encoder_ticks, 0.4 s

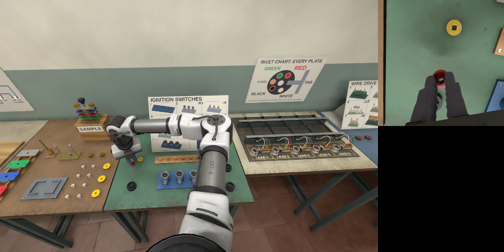R joints 22 91 -99 100 -91 80 -125, 695 238 78, 1 0 -100, 40 -92 0, 12. Torso joints 682. Base. Camera 254 -4 681, 75 -4 -66, -5 -100 0
2300,3081,916,3191,1007,2960,625,12,682,0,0,2048

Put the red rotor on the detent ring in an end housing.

2468,3102,913,3343,1002,2954,842,8,683,0,0,2048
